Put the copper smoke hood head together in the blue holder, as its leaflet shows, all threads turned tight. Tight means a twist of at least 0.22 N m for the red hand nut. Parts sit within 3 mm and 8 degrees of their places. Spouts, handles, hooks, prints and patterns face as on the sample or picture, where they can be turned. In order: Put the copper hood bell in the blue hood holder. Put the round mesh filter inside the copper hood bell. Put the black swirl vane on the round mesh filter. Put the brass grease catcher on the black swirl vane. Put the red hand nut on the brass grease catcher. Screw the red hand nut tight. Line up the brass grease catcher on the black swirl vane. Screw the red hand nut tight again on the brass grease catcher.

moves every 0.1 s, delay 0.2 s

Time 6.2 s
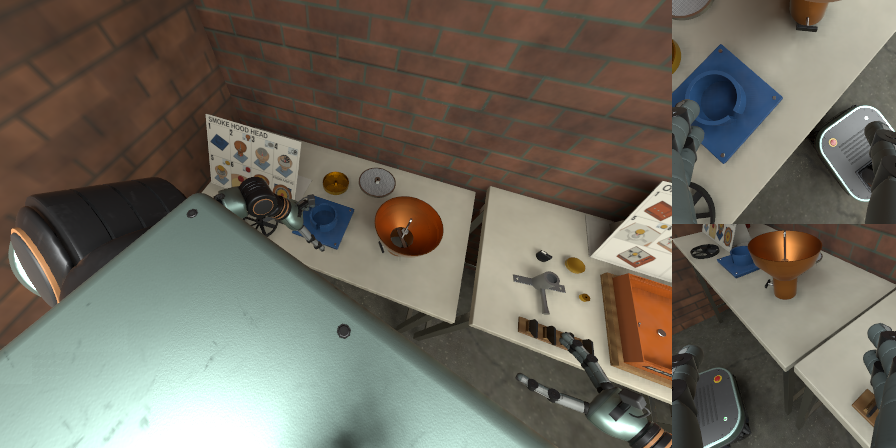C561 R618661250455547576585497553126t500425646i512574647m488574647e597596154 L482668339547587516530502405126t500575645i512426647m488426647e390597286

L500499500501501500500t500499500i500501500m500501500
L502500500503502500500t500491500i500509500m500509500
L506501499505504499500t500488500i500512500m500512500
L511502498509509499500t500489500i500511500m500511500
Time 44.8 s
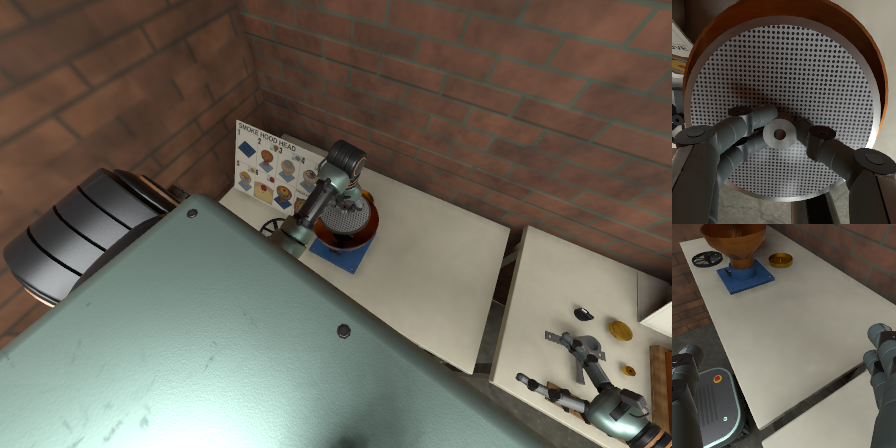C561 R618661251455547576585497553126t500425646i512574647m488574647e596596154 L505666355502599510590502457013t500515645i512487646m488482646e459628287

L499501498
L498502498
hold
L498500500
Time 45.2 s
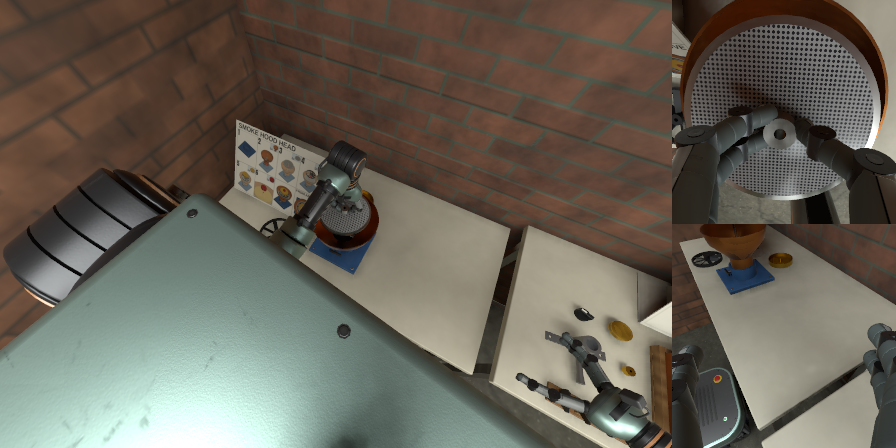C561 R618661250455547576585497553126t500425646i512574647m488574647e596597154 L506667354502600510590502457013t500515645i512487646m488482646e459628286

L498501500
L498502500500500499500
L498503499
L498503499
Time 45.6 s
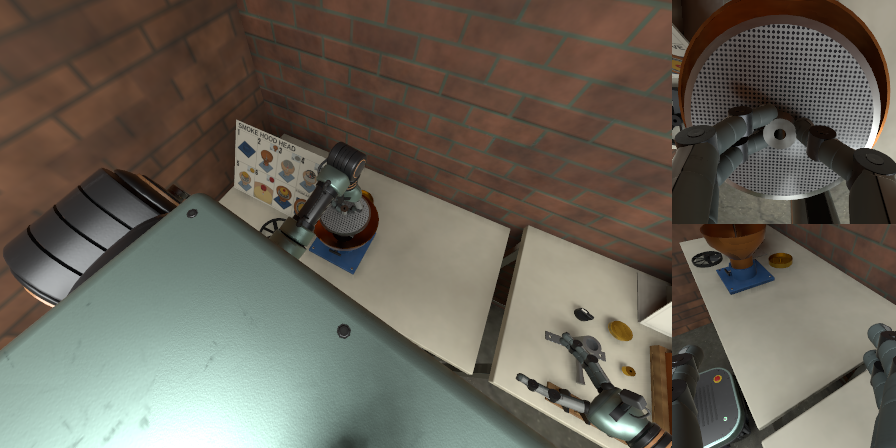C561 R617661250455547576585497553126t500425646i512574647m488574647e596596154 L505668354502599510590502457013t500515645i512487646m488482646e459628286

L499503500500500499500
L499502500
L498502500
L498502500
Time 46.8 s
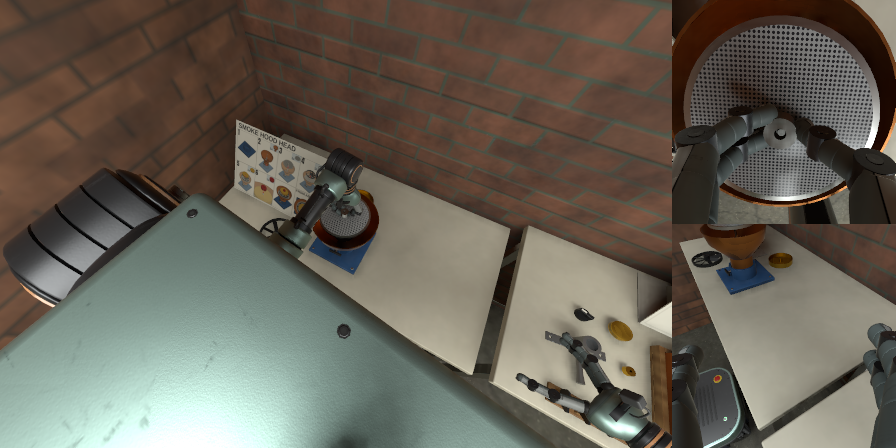C561 R617661250455547576585497553126t500425646i512574647m488574647e596596154 L506672354505599510590500457013t500515645i512487646m488482646e457628285

L498502500500500499500
L498502500
L499502499
L499502499
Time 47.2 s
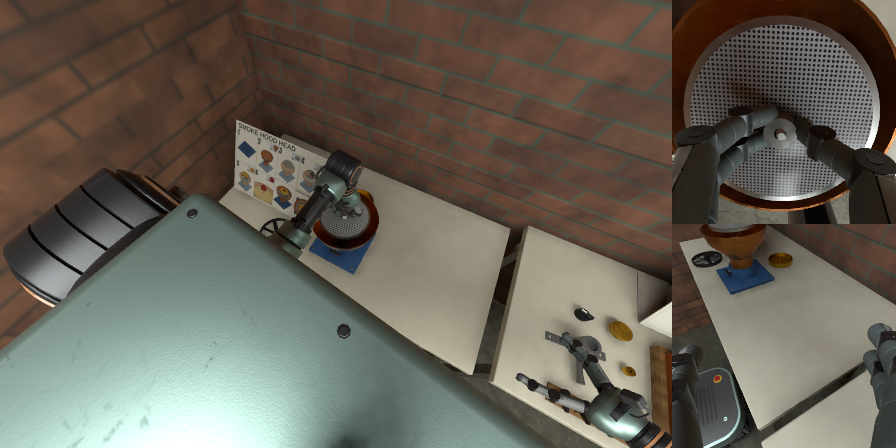C561 R617661250455547576585497553126t500425646i512574647m488574647e596596153 L506674354505599509590499457013t500515645i512487646m488482646e457628285

L499503499
L499503500
L499503500
L499502500
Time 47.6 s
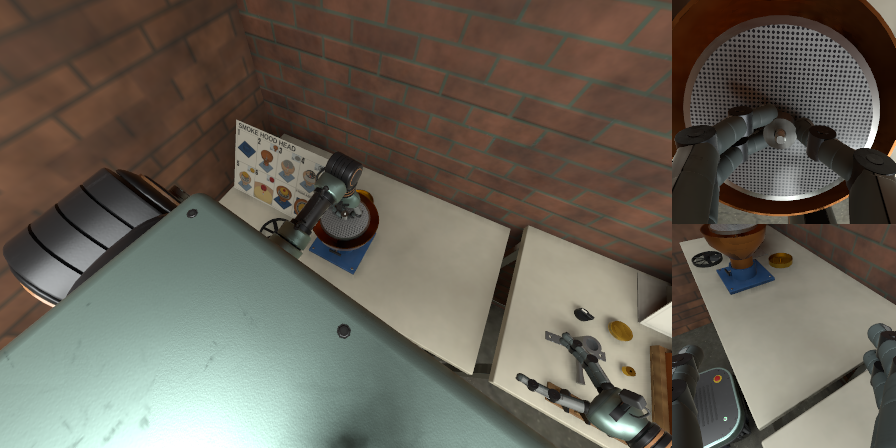C561 R617661250455547576585497553126t500425646i512574647m488574647e596596154 L506676354505599509590499457013t500515645i512487646m488482646e457629285

L499502499500500499500
L499502499
L498502500
L499502500
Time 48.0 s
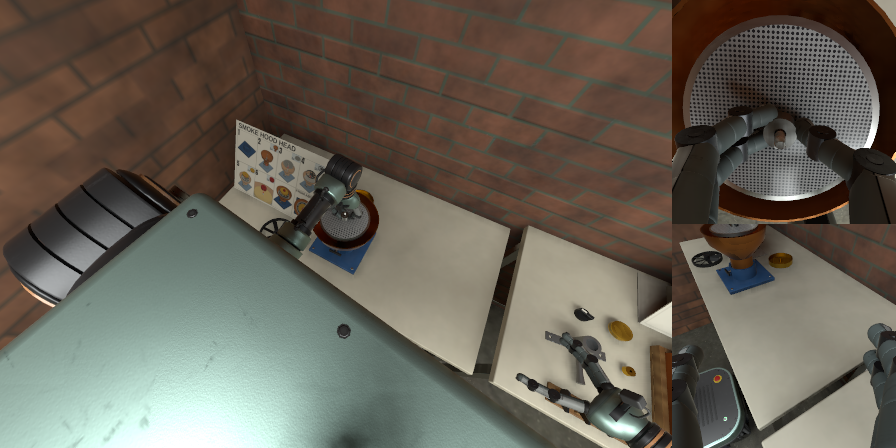C561 R617661250455547576585497553126t500425646i512574647m488574647e596596154 L506677354506599509590499457013t500515645i512487646m488482646e457629285

L499503499
L499503499
L499503499
L499502500499500500500
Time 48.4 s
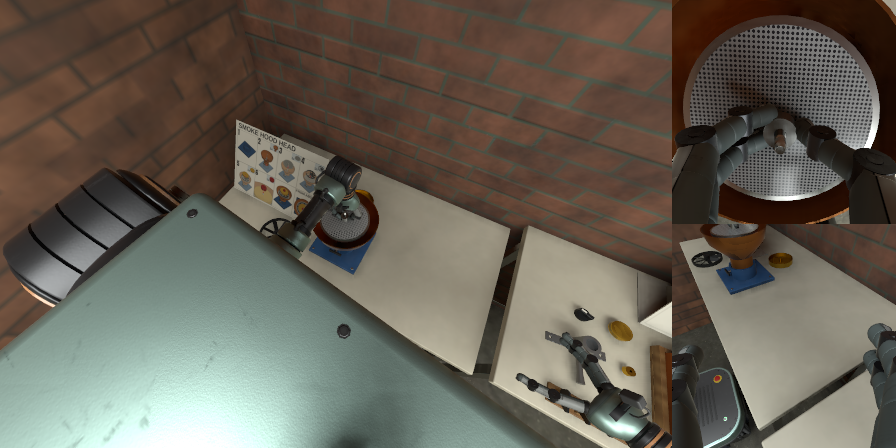C561 R617661250455547576585497553126t500425646i512574647m488574647e596596154 L506679354506599509590498457013t500515645i512487646m488482646e456629284

L499502500
L499502499
L499503499
L499503499
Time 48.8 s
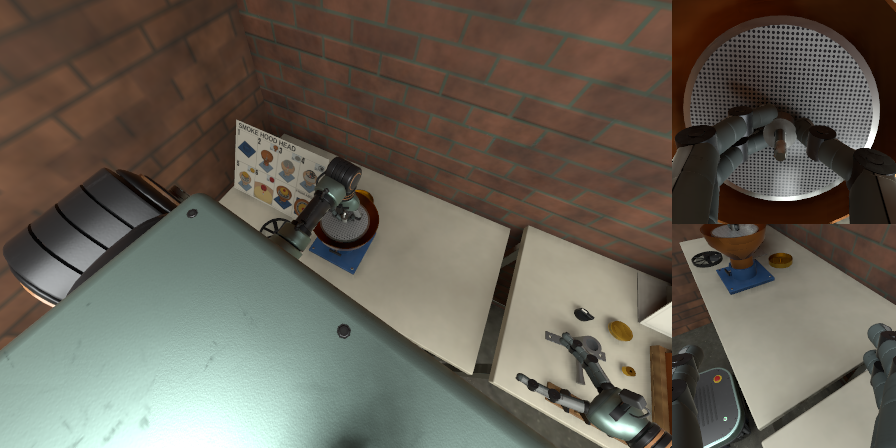C561 R618661250455547576585497553126t500425646i512574647m488574647e596596154 L506680354506599508590498457013t500515645i512487646m488482646e457629285

L499502499
L499502499
L499502500
L499502500
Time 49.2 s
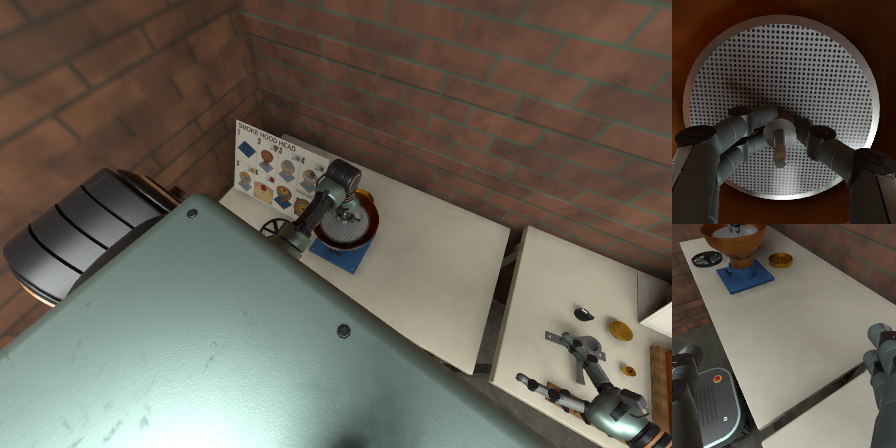C561 R617661250455547576585497553126t500425646i512574647m488574647e596596154 L506682354506599508590498457013t500515645i512487646m488482646e457629284

L499502500
L499503499
L499503499
L499503499
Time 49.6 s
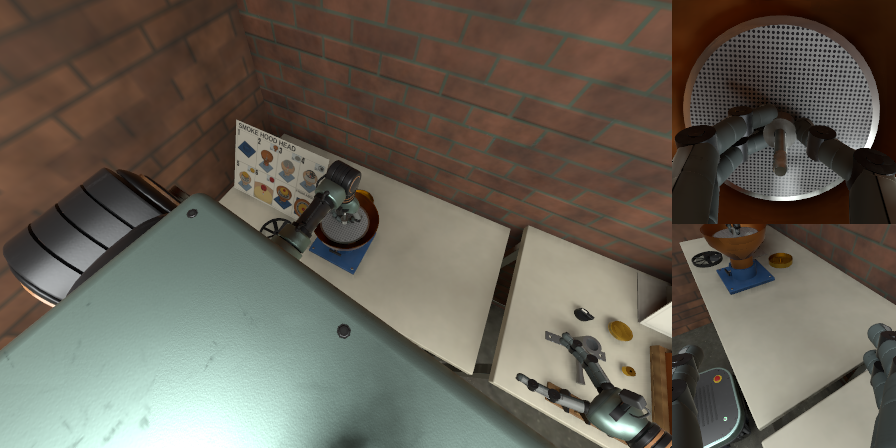C561 R617661250455547576585497553126t500425646i512574647m488574647e596596154 L506683354506599508590498457013t500515645i512487646m488482646e457629284

L499502499
L499502499
L499502500
L499502500
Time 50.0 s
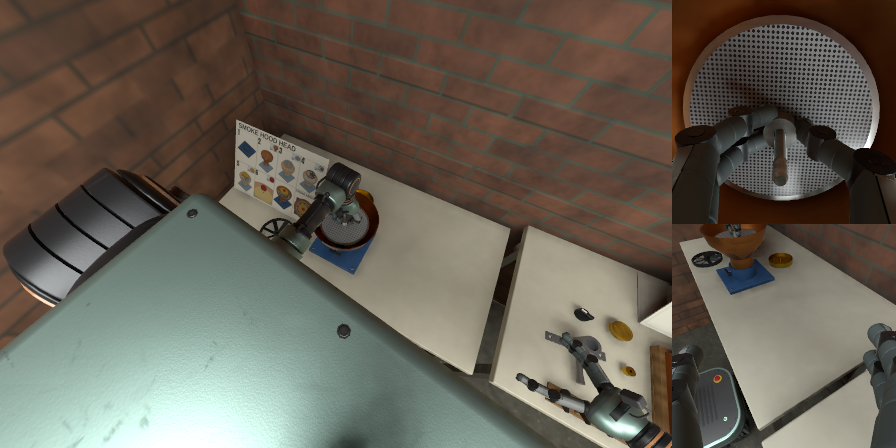C561 R618661250455547576585497553126t500425646i512574647m488574647e596596154 L506685354506599508590498457013t500515645i512487646m488482646e457629284

L499502500
L499503499
L500502499
hold
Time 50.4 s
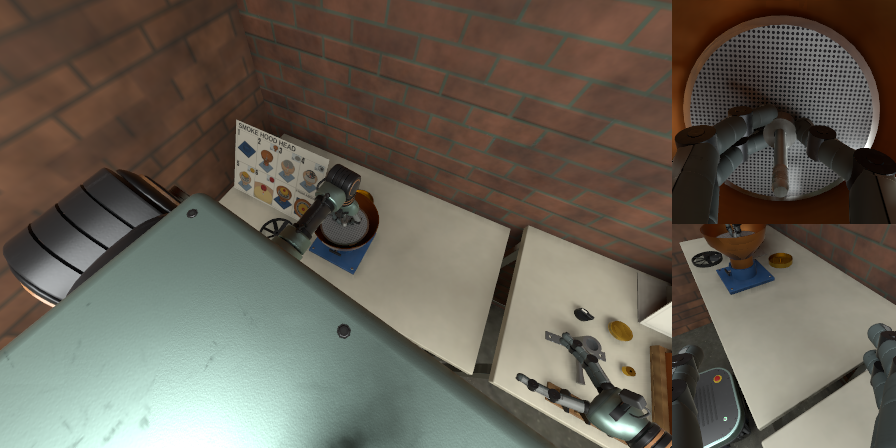C561 R617661250455547576585497553126t500425646i512574647m488574647e596596154 L506687354506600508590498457013t500515645i512487646m488482646e457629284

L499499500
hold
hold
hold
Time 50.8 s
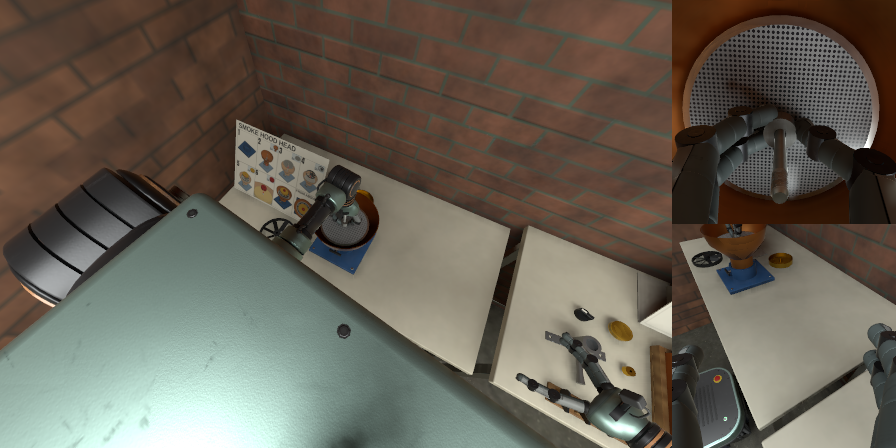C561 R618661250455547576585497553126t500425646i512574647m488574647e596596154 L506687354506599508590498457013t500515645i512487646m488482646e457629284

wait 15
L499500499
L499501499
hold
hold
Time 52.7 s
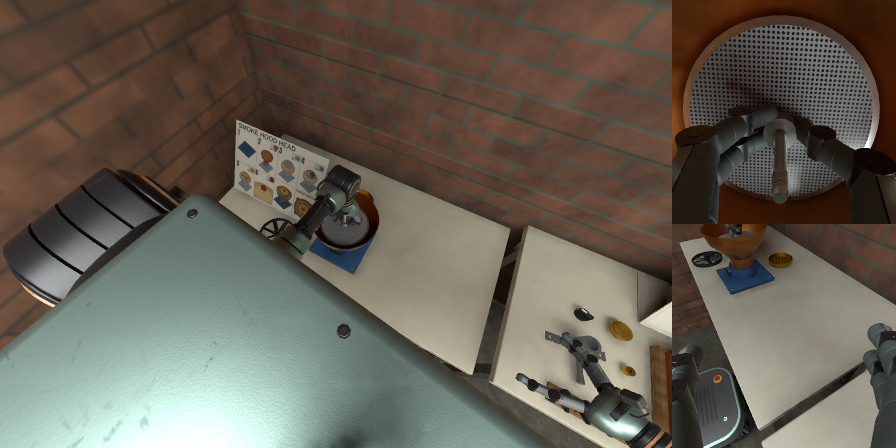C561 R617661250455547576585497553126t500425646i512574647m488574647e596596154 L506687354506599508590498457013t500515645i512487646m488482646e457629284

L499502500t500490496i500505498m500512496
Lt500499500i500500501m500501500
Lt500501500i500498500m500498500
L499500499t500502500i500497500m500497500
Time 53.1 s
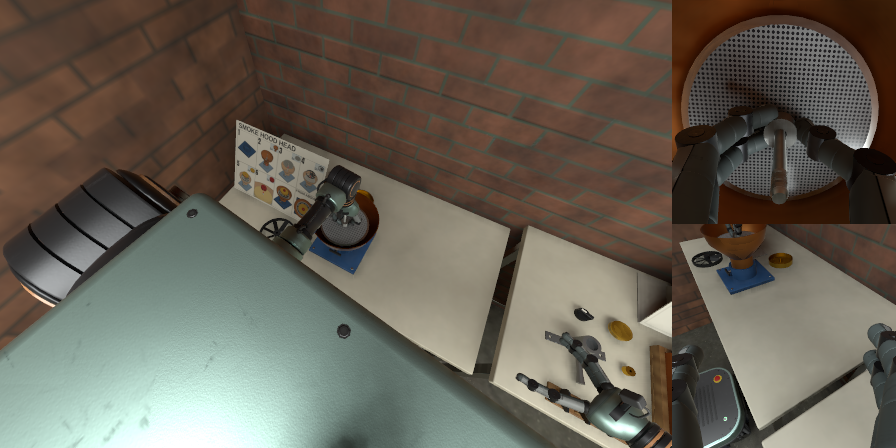C561 R618661250455547576585497553126t500425646i512574647m488574647e596596154 L506688354506599508590498457014t500516645i512487646m488482646e457629284

L498495499t500503500i500496500m500496500
L498487499t500508499i500490500m500492500
L498474500t500516500i500481500m500485500
L498463500t500522500i500476500m500479500
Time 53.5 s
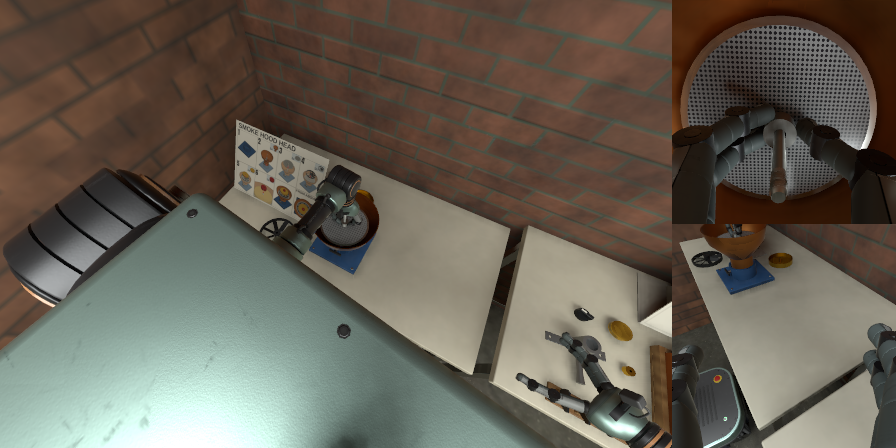C561 R618661250455547576585497553126t500425646i512574647m488574647e596596154 L506687354506600508590498457020t500519646i512484646m488479646e457629284

L496458500501499499500t500525500i500474500m500475500
L491459501503498499500t500526500i500474500m500473500
L479473501506496499500t500527500i500473500m500475500
L466485502509494498500t500524500i500475499m500477499
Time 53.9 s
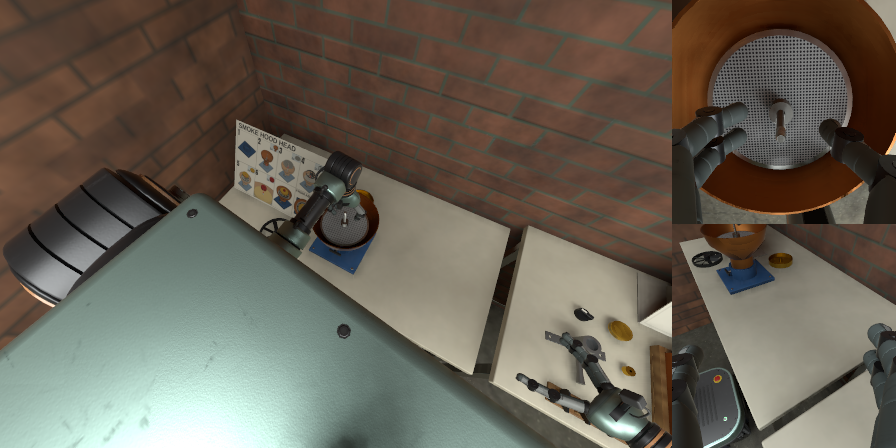C561 R617661250455547576585497553126t500425646i512574647m488574647e596596154 L506672354507599509590498457065t500541646i512460647m488458647e456628286

L453494503511491497500t500516499i500484499
L445499505512489496500i500492499
L443501505511489495500t500504499m500498500
L445502504509489495500t500502500
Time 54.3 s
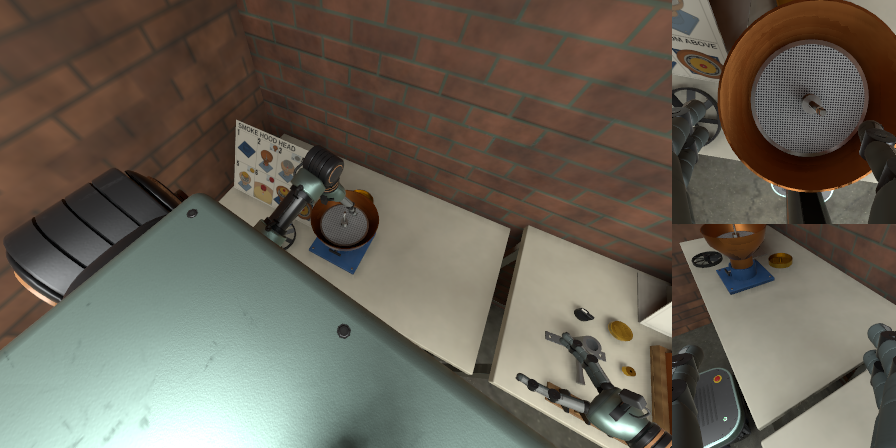C561 R617661250455547576585497553126t500425646i512574647m488574647e596596154 L492664355507597522594501466126t500572646i512429646m488428646e438627283

L446508504507488496500
L447516505505487496500
L453525505502487496500
L458534504500487496500
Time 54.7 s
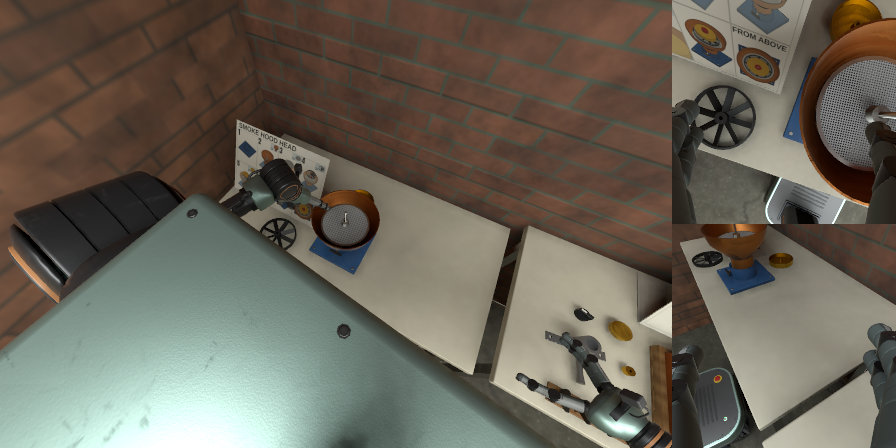C561 R618661250455547576585497553126t500425646i512574647m488574647e597597154 L469666357508593537598498482126t500576645i512426646m488426646e403610286

L466543504497487497500
L474547503495488499500
L480550502493488500500
L482552502491489500500
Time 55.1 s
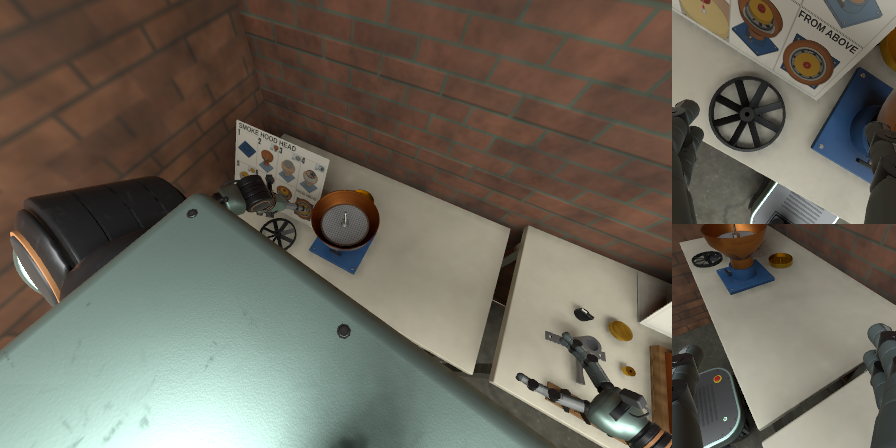C561 R618661250455547576585497553126t500425646i512574647m488574647e597597154 L451681359506592538600493502126t500576646i512426646m488426646e393599286

L484550503489489501500
L485548502488490502500
L488538501490492502500
L491526501493494502500
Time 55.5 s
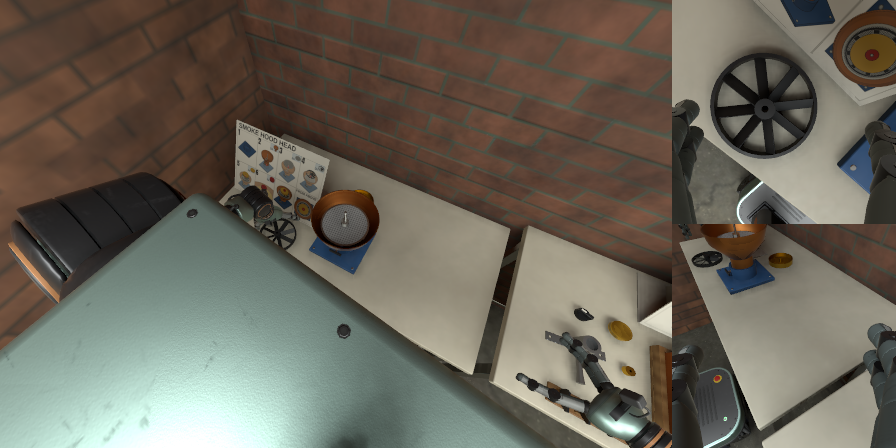C561 R618661251455547576585497553126t500425646i512574647m488574647e597596154 L443703360500597526598494520126t500576646i512426646m488426646e405612284

L494514500495497501500
L497505499
L498501499500499500500
hold
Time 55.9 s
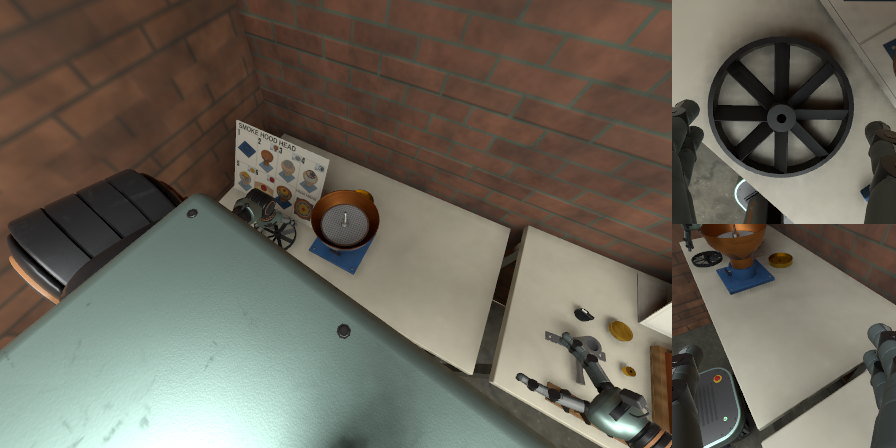C561 R618661250455547576585497553126t500425646i512574647m488574647e597596154 L439716360497599514596499529126t500576646i512426646m488426646e416618288

hold
hold
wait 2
L500498499
hold
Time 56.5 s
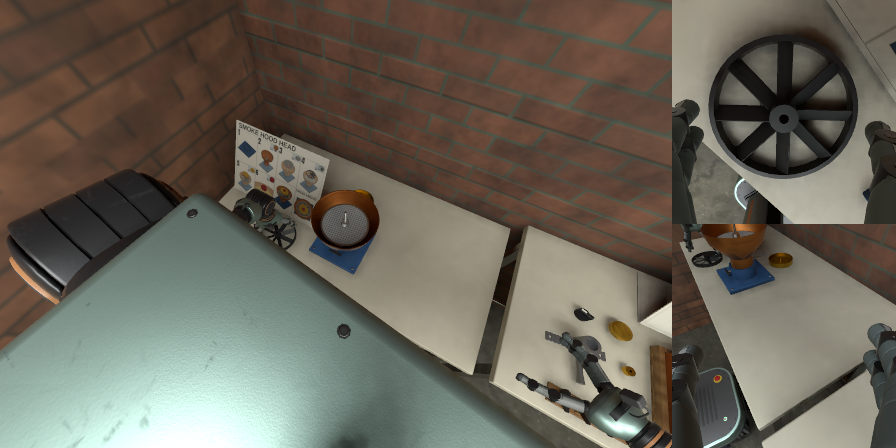C561 R618661250455547576585497553126t500425646i512574647m488574647e597597154 L439717360497599513596499530126t500576646i512426646m488426646e416618289

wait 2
Lt500501499i500499500m500499500
Lt500507495i500492496m500492496
Lt500517489i500482490m500482490
Lt500523483i500476485m500476485
